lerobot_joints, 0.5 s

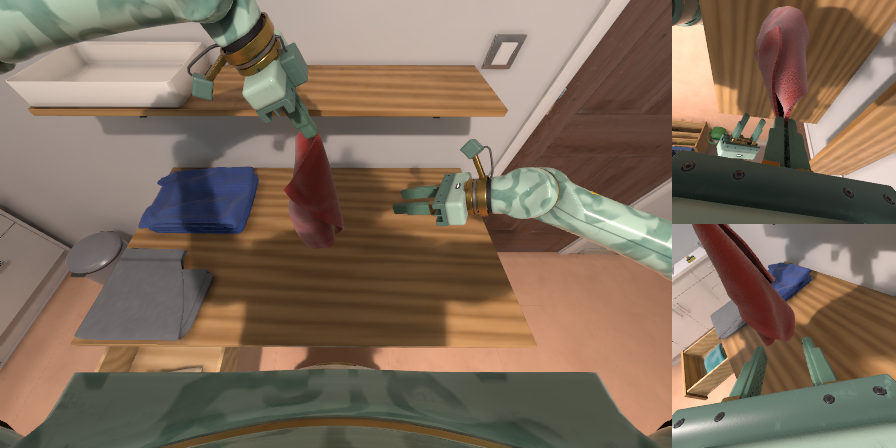R joints 46 63 -61 118 -95 36 -32, 440 -142 1090, 35 79 -50, 86 -48 -16, 45. L joints 107 33 -90 101 126 -82 3, 472 46 1239, 16 -40 -90, 99 4 16, 3. Torso joints 448. Base. Head 0 54. Camera 107 0 1475, 58 0 -81, 0 -100 0
{"right_j1.pos": 46.3, "right_j2.pos": 63.1, "right_j3.pos": -60.6, "right_j4.pos": 117.6, "right_j5.pos": -94.7, "right_j6.pos": 36.3, "right_j7.pos": -31.6, "right_grip.pos": 40, "left_j1.pos": 107.1, "left_j2.pos": 32.9, "left_j3.pos": -90.5, "left_j4.pos": 101.1, "left_j5.pos": 126.3, "left_j6.pos": -81.7, "left_j7.pos": 2.8, "left_grip.pos": 2, "t1.pos": 447.6, "forward.pos": 0.0, "left.pos": 0.0, "turn_left.pos": 0.0, "pan.pos": 0.0, "tilt.pos": 54.4}

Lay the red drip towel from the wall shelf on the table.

{"right_j1.pos": 35.2, "right_j2.pos": 58.8, "right_j3.pos": -51.8, "right_j4.pos": 112.6, "right_j5.pos": -72.5, "right_j6.pos": 33.3, "right_j7.pos": -69.2, "right_grip.pos": 40, "left_j1.pos": 107.1, "left_j2.pos": 32.9, "left_j3.pos": -90.5, "left_j4.pos": 101.0, "left_j5.pos": 126.5, "left_j6.pos": -81.8, "left_j7.pos": 2.8, "left_grip.pos": 0, "t1.pos": 447.6, "forward.pos": 0.0, "left.pos": -0.1, "turn_left.pos": 0.0, "pan.pos": 0.0, "tilt.pos": 54.4}
